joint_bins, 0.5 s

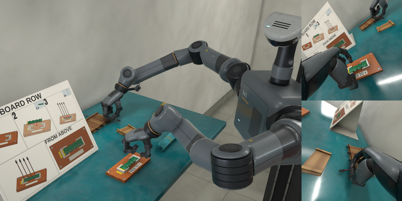R joints 56 89 -82 77 -38 37 131, 594 -406 13, -4 13 -99, 92 40 2, 0, tips 17 39 108, 24 49 109, 6 44 66, -13 42 59. L joints 80 53 -86 124 44 -60 74, 519 -37 65, 3 -2 -100, -88 48 -4, 21, tips 17 -20 107, 26 -72 109, 6 -44 74, -13 -40 66. Torso joints 542. Camera 636 983 764, -14 -90 -42, -99 13 5

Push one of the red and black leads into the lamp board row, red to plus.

120 144 128 162 118 92 131 0 128 128 128 128 130 128 128 128 129 128 128 129 128 128 128 128 128 128 128 57 128 128 128 128 128 128 128 128 128 128 128 128 128
